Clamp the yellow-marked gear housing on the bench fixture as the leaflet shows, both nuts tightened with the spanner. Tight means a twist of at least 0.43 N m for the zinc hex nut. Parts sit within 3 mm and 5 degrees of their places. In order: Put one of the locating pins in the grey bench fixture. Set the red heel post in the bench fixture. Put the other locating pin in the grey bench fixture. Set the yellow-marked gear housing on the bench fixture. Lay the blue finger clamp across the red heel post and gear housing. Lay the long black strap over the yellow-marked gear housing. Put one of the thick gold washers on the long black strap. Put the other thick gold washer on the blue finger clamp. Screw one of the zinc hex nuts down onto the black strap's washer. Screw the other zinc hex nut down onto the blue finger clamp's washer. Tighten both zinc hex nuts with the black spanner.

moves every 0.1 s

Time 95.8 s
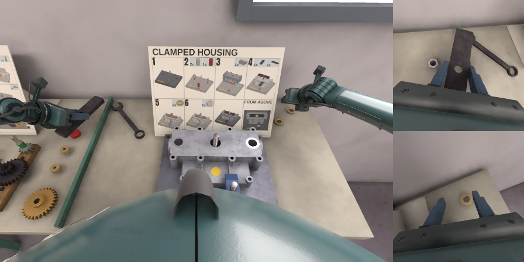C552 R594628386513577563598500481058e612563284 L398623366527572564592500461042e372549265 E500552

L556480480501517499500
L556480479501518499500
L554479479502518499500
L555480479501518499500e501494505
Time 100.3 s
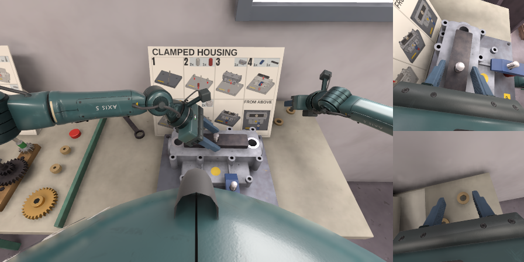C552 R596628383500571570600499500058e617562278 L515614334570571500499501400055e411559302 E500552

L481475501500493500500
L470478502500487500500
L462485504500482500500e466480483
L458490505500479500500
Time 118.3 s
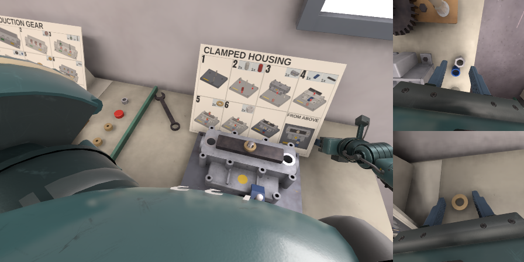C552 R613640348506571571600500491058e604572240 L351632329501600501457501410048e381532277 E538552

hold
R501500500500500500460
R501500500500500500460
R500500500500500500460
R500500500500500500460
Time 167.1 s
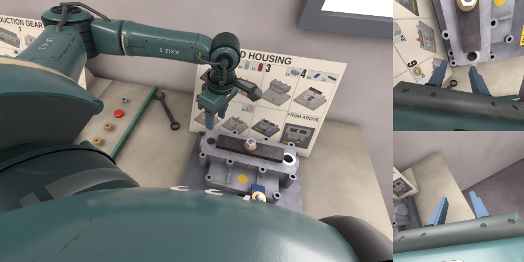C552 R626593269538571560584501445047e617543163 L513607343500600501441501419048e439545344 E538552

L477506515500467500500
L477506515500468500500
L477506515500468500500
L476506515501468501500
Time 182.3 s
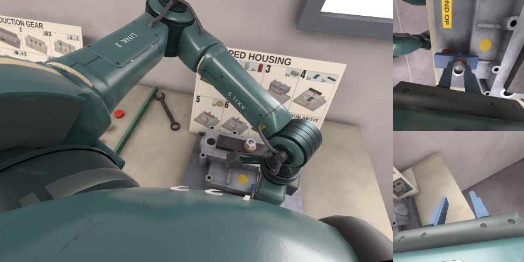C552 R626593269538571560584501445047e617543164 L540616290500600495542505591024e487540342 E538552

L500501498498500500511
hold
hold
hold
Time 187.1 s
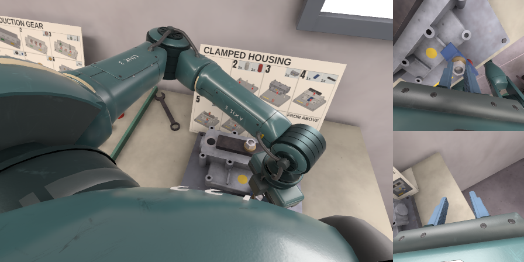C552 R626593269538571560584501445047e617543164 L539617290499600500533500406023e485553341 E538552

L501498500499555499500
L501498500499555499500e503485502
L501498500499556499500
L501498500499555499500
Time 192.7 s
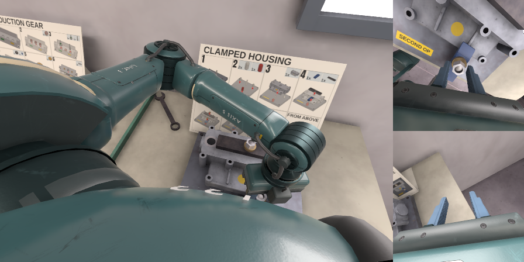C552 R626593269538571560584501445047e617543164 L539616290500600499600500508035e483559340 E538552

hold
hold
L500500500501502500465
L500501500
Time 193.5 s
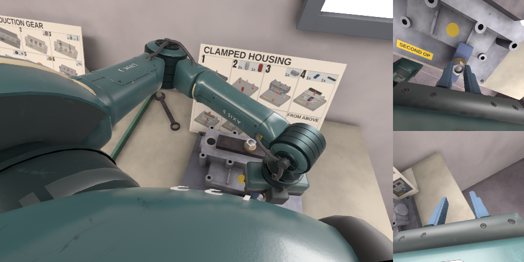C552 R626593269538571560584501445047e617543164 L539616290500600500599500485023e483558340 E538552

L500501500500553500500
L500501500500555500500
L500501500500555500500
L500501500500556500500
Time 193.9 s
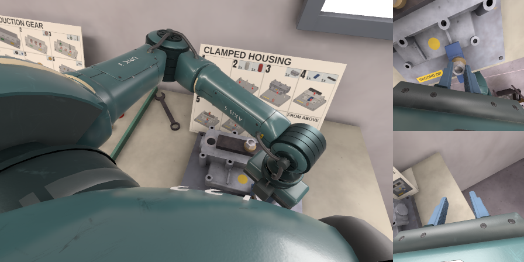C552 R626593269538571560584501445047e617543164 L539616290500600500558500419023e485554341 E538552

L500501500500555500500
L499501500500556500500
L499501500500555500500e504486501
L499501500500556500500
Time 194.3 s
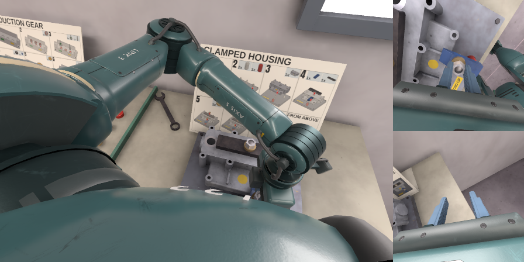C552 R626593269538571560584501445047e617543164 L539616290500600500481500402023e486549341 E538552

L499501500500556500500
L499501500500555501500
L499501500500555501500
L499501500500555500500
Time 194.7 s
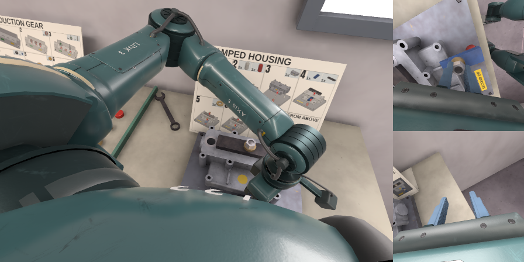C552 R626593269538571560584501445047e617543164 L539616290500600501416501446023e487545341 E538552

L499501500500556500500
L499501500500556501500
L499501500500556501500
L499501500500555501500
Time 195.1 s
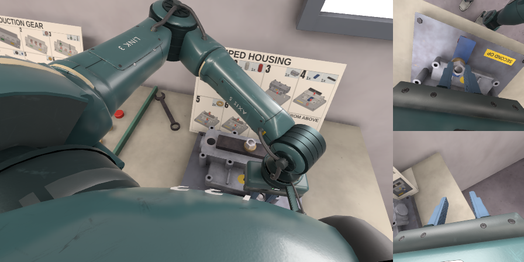C552 R626593269538571560584501445047e617543164 L539616290500600501403500524023e488542341 E538552

L499500500500555501500
L499500500500556501500
L499500500500556501500
L499500500500555501500
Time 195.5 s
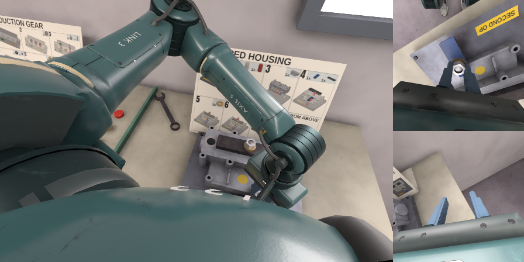C552 R626593269538571560584501445047e617543164 L539616290501600500451500587023e489539341 E538552

L499500500500556501500e505490498
L499500500500556501500
L499500500500556501500
L499500500500552501500
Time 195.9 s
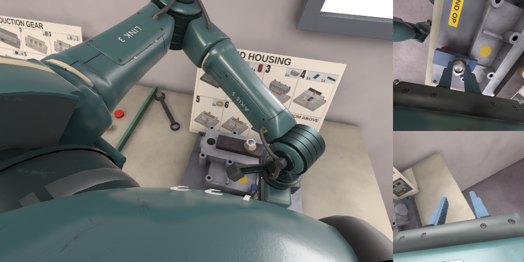C552 R626593269538571560584501445047e617543164 L539616290501600500529500596023e491535340 E538552

L499500500500533501500
L499500500500513501500
hold
hold
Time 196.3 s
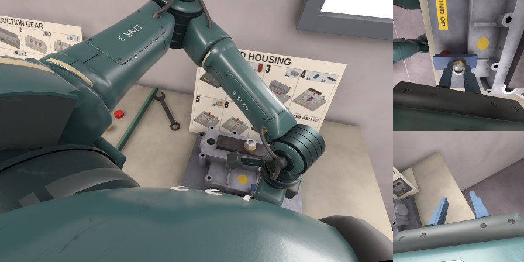C552 R626593269538571560584501445047e617543164 L539616290501600500548500588023e491535340 E538552

L499500500500499501512
hold
hold
hold
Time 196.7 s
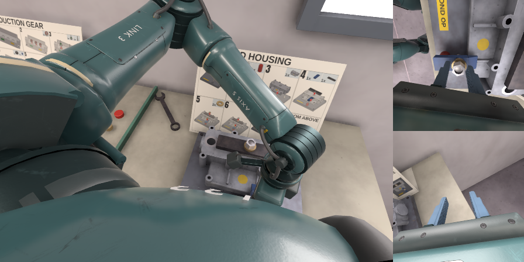C552 R626593269538571560584501445047e617543164 L539617290500600500547500588035e491535340 E538552

L501500500500496500500
L500500500500478500500
L500500500501457500500
L500500500501447500500
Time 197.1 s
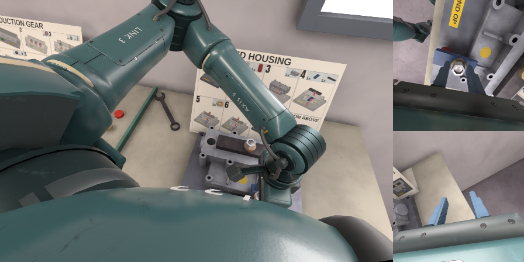C552 R626593269538571560584501445047e617543164 L539617290500600501508499600035e491536340 E538552

L501500500500445500500e498505501
L500500500500445500500
L500500500501445500500
L500500500501445500500
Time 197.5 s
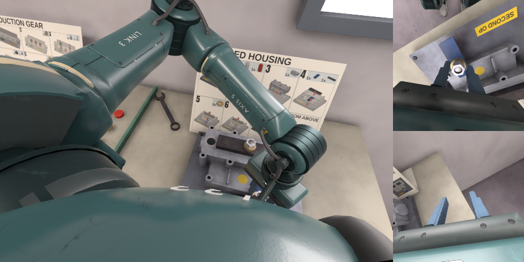C552 R626593269538571560584501445047e617543164 L539616290499600501433499574035e490539341 E538552

L500500500500445499500
L500500500500445499500e497505501
L500500500500444500500
L501499500500445500500
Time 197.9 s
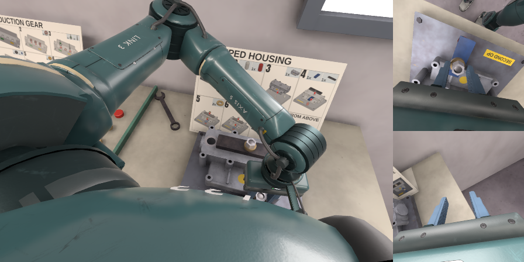C552 R626593269538571560584501445047e617543164 L539616290500600500400500503035e489541341 E538552

L500500500500445500500
L500500500501445500500
L500500500501445500500
L500500500500446500500
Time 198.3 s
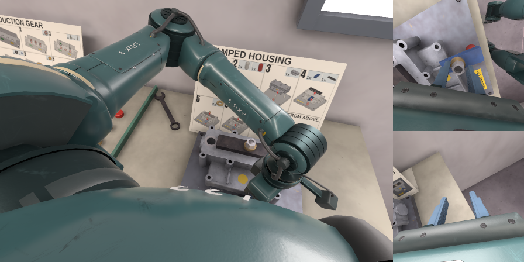C552 R626593269538571560584501445047e617543164 L539616290500600501428500430035e488545341 E538552

L500500500500445500500
L500500500500445500500e497507500
L500500500500445500500
L500500500501445500500
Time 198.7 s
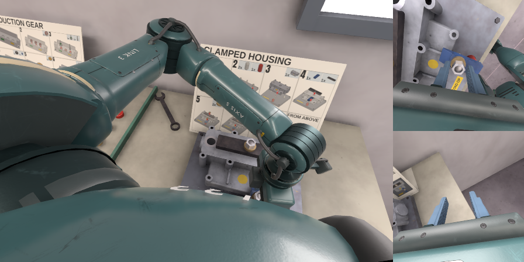C552 R626593269538571560584501445047e617543164 L539616290500600500501500400035e486549341 E538552

L500500500501445500500
L500500500500446500500
L500500500500445500500e497509499
L500501500500445500500
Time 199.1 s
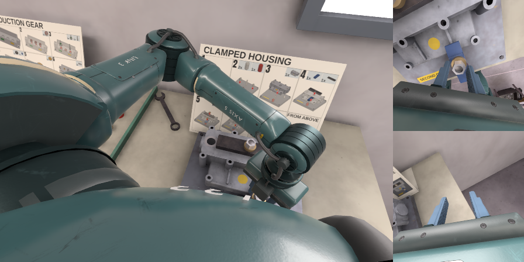C552 R626593269538571560584501445047e617543164 L539616290500600500572500431035e485554341 E538552

L501500500501444500500
L500500500500444500500
L500500500500449500500
L500500500500468500500
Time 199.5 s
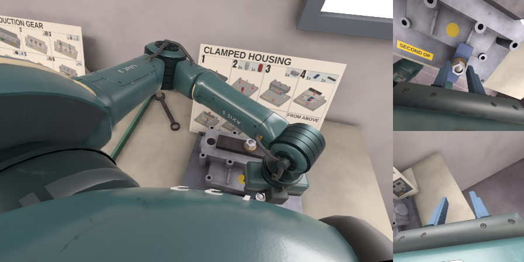C552 R626593269538571560584501445047e617543164 L539616290500600500600500499035e483559340 E538552

L500500500500487500500
hold
L500500500
L500500499500501500465
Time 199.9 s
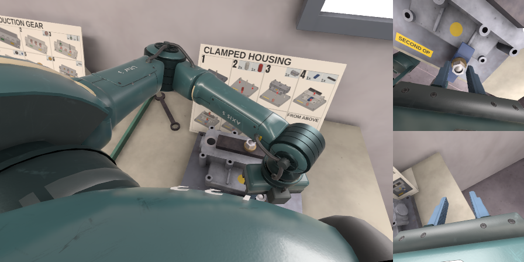C552 R626593269538571560584501445047e617543164 L539616290500600500600500504034e483560340 E538552

L500501499500502500500
L500502500
L500502500500501500500
L500502500500504500500e501496501
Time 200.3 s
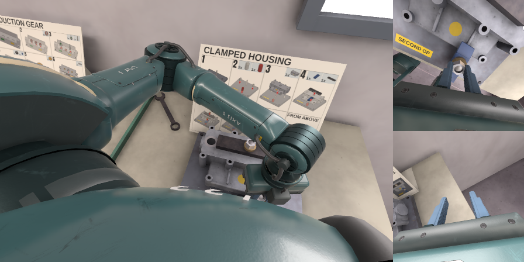C552 R626593269538571560584501445047e617543164 L539617290500600500600500502023e483560340 E538552

L500502500500523500500
L500502500500543500500
L500502500500553500500
L500502500500555500500
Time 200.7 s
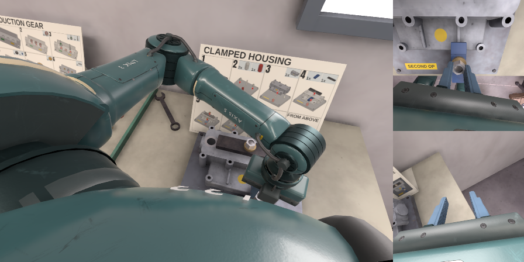C552 R626593269538571560584501445047e617543164 L539617290500600500584500445023e484556340 E538552

L500502500500555500500
L500502500500557500500
L500502500500556500500
L500502500500556500500
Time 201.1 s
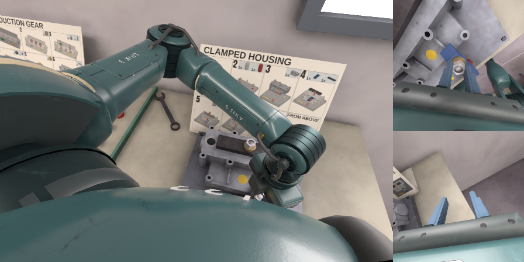C552 R626593269538571560584501445047e617543164 L539617290500600501518501402023e486552341 E538552

L500502500500556500500e504487501
L500502500500555500500
L500502499499555500500
L500502499499555500500
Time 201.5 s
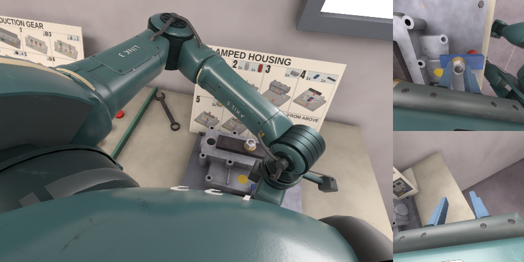C552 R626593269538571560584501445047e617543164 L539617290500600501442501418023e487547341 E538552

L500502499499556500500
L500502499499557501500
L500502499499556501500
L500501499499556500500
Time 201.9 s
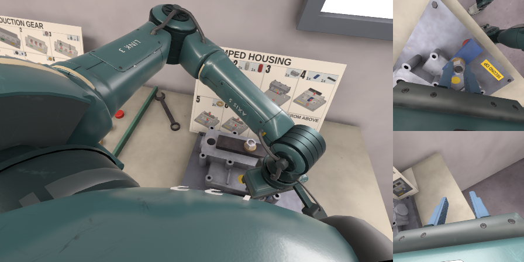C552 R626593269538571560584501445047e617543164 L540617290500600501401500485023e488544341 E538552

L500501499499556500500
L499501499499556501500
L499501499499555501500e504490499
L499501499500555501500
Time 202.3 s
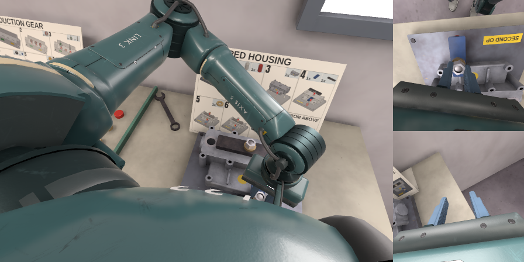C552 R626593269538571560584501445047e617543164 L540617290500600501421500562023e489540341 E538552

L499501499500555501500
L499501499500555501500
L499501499500555501500
L499501499500555501500
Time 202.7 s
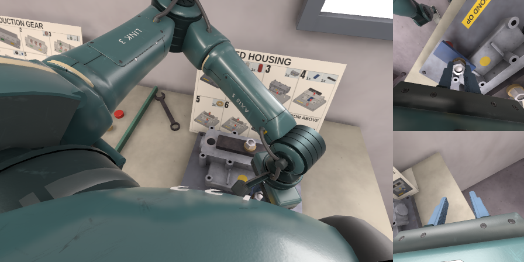C552 R626593269538571560584501445047e617543164 L540617290501600501490499599023e490537340 E538552

L499501500500554501500
L499501500500551501500
L499501500500533501500
L499501500500513501500
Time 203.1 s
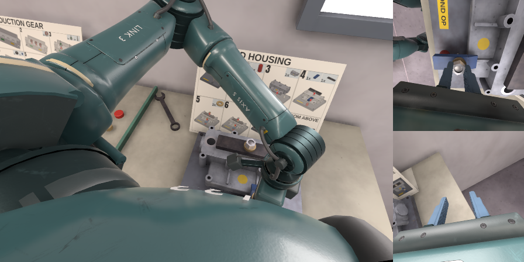C552 R626593269538571560584501445047e617543164 L540617290501600500547499588023e491535340 E538552

hold
hold
L499501500500500501512
hold
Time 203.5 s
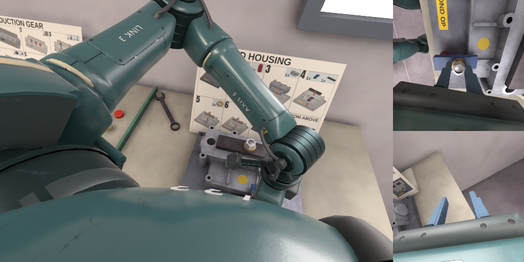C552 R626593269538571560584501445047e617543164 L539617290500600500547500588033e491535340 E538552

hold
hold
L500500500500496500500
L500500500500477500500
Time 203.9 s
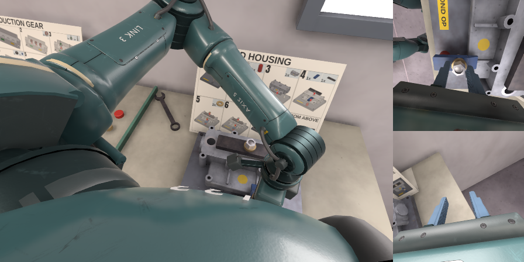C552 R626593269538571560584501445047e617543164 L539617290500600500542500591035e491535340 E538552

L500500500500457500500e498503501
L500500500500447500500
L500499500501445500500
L500499500501446500500
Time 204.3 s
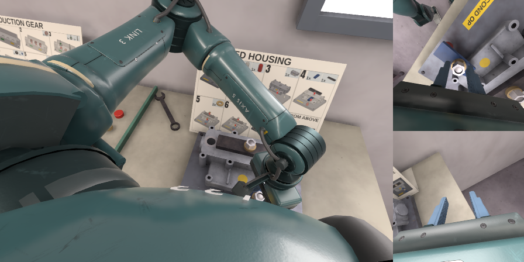C552 R626593269538571560584501445047e617543164 L539617290500600501468499595035e491537340 E538552

L501500500500445500500
L500501500500445500500e498504501
L500500500501444500500
L500500500501446500500
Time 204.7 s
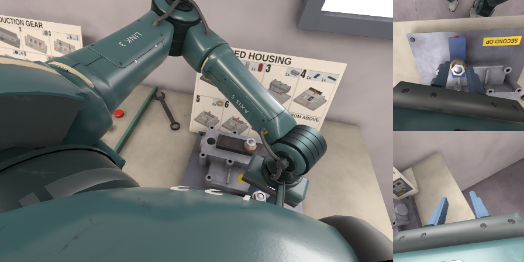C552 R626593269538571560584501445047e617543164 L539616290500600501410499543035e490539341 E538552

L500500500500446499500
L500500500500444499500
L500500500500444500500
L500500500500445500500
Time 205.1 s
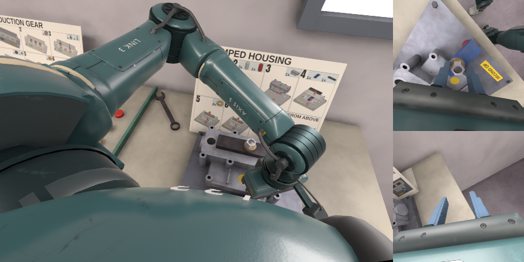C552 R626593269538571560584501445047e617543164 L539617290500600500407500464035e488543341 E538552

L501500500500445500500
L500500500500446500500
L500500500501445500500e498506500
L500500500501445500500
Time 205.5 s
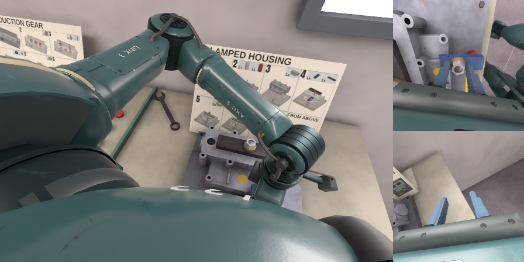C552 R626593269538571560584501445047e617543164 L539617290500600501462500408035e487547341 E538552

L501500500500445500500
L500500500500446500500
L500500500500445500500
L500500500500444500500e497510499
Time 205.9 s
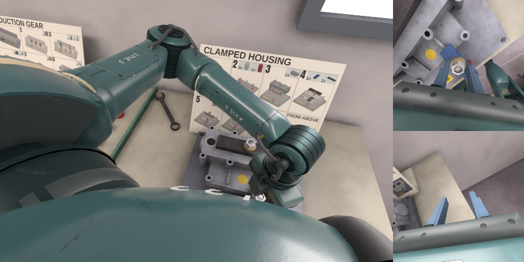C552 R626593269538571560584501445047e617543164 L539617290500600500539500408035e485552341 E538552

L500500500500445500500
L500500500501445500500
L500500500501445500500
L500500500500444500500e498511497
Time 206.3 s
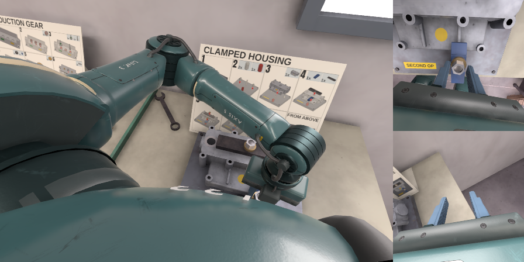C552 R626593269538571560584501445047e617543164 L539617290500600501594500465035e484557340 E538552

L500500500500449500500
L500500500500467500500
hold
L500500500500498500500
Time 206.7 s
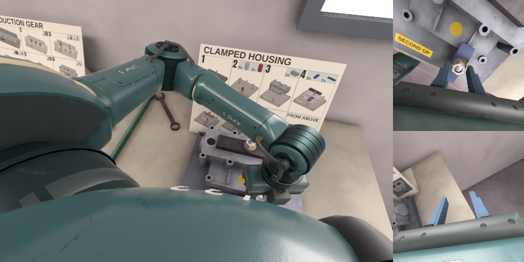C552 R626593269538571560584501445047e617543164 L539617290500600500600500504035e483560339 E538552

hold
hold
L500501500500501500465
L500502500500502500500
L500502500
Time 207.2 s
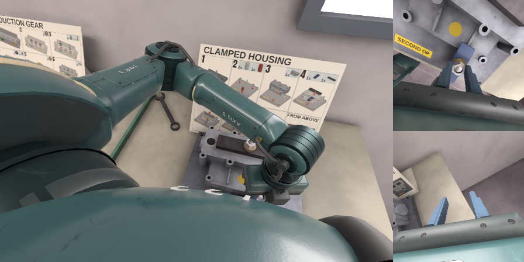C552 R626593269538571560584501445047e617543164 L539617290500600500600500502024e483560339 E538552

L500501500500504500500
L500501500500521500500
L500501500499541500500
L500501500499551500500e503486503
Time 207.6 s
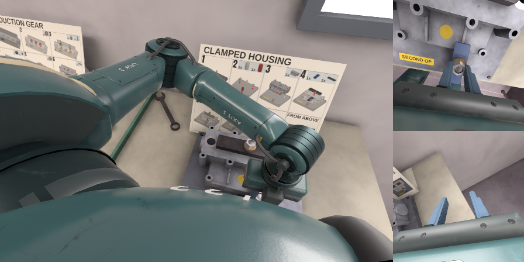C552 R626593269538571560584501445047e617543164 L539617290500600500593500463023e484558340 E538552

L500501500500554500500
L500501500500553500500
L500501500500553500500
L500501500500553500500
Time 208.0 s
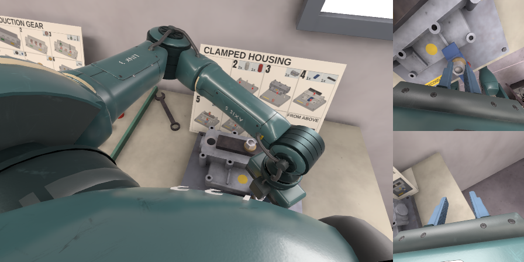C552 R626593269538571560584501445047e617543164 L539617290500600500540500409023e485553341 E538552

L500501500499553500500
L500501500499553500500
L500500500499553500500
L500500500499554500500
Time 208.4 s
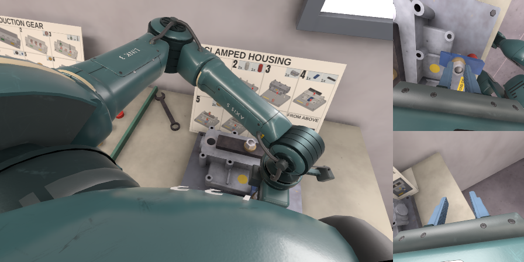C552 R626593269538571560584501445047e617543164 L539617290500600501465500406023e487549341 E538552

L500500500499550500500
L500500500499531500500
L500500500499512500500
hold
